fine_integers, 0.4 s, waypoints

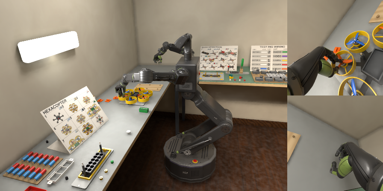R 400 -393 1009, 1 0 -100, 94 -34 1, 11, tips 17 29 106, 18 65 108, 6 44 74, -10 40 66, -21 39 59. L 562 219 885, 6 -3 -100, -89 46 -6, 13, tips 12 -34 123, 24 -62 125, 6 -62 125, -10 -40 66, -22 -39 59. Base. Camera -224 1730 1590, 33 -86 -39, -94 -33 -8
39984,-39279,100889,25702,18022,151,1058,1744,2887,10645,1766,6505,10777,581,4385,7382,-966,3998,6599,-2117,3874,5921,56181,21865,88487,-16115,26556,-860,1321,1206,-3365,12318,2392,-6170,12513,623,-6202,12484,-965,-3995,6626,-2172,-3916,5930,0,0,0

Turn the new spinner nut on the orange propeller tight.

39959,-39259,100915,25700,18018,162,1048,1742,2870,10646,1711,6457,10763,573,4389,7319,-968,3995,6571,-2098,3870,5927,54994,20692,88492,-16106,26555,-849,1539,1462,-3194,12382,2388,-6143,12514,622,-6221,12492,-966,-3998,6640,-2140,-3913,5845,-12,-9,-5
